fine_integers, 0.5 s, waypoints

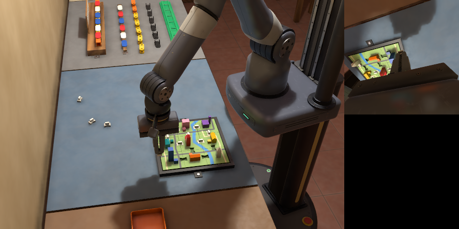R 496 132 942, 0 1 -100, 98 -18 0, 5. Base. Camera 753 916 1768, -27 -71 -64, -93 36 -1
49608,13175,94174,-24153,-20052,-124,474,0,0,0

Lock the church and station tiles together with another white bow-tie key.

39064,10981,93502,-24392,-19798,-18,0,-5,6,4
